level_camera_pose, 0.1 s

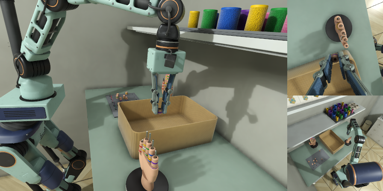R 66 241 481, -1 100 0, -96 -1 -27, 18. Base. Camera 531, 2 39 92, 100 -6 0
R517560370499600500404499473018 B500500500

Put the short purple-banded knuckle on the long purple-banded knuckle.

R516566356499600500405499468000
